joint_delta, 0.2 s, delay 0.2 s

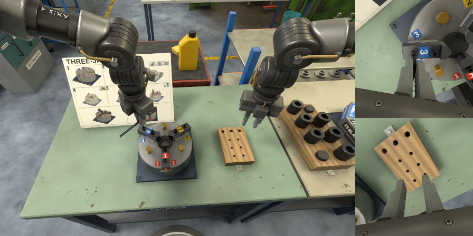R joints 107 35 -114 115 -72 7 5, 480 -251 171, 0 0 -100, -29 -96 0, 26. L joints 111 14 -120 108 -61 12 -41, 490 122 172, 0 1 -100, -68 -74 0, 5. Torso joints 838. Base. Camera 126 -1 647, 62 0 -78, -1 -100 0

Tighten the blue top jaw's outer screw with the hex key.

R500501499499501500498500 L491444480414464588461495 B500500500
